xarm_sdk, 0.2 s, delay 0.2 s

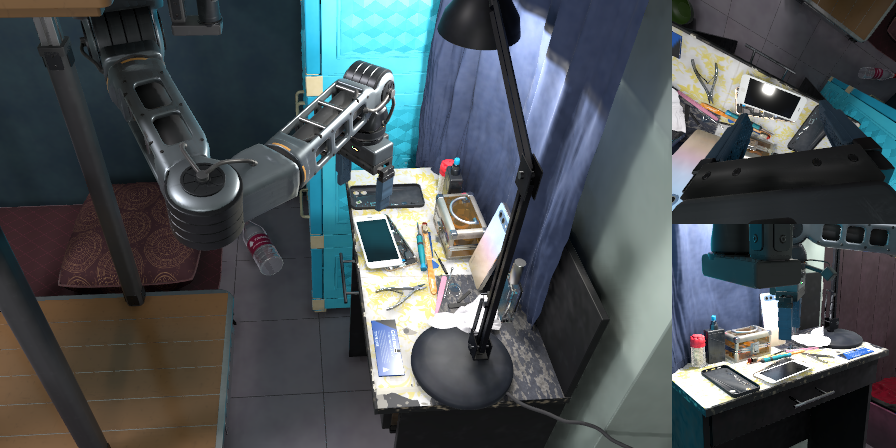R 720 -107 129, 0 0 -100, -62 78 0, 94. Camera 603 -993 864, 5 73 -68, 100 -7 1
arm.set_servo_cartesian([720.2, -106.9, 129.1, -179.9, -0.3, -141.4])
arm.set_gripper_position(850)

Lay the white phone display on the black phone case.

arm.set_servo_cartesian([730.9, -110.7, 113.0, -180.1, 0.0, -127.8])
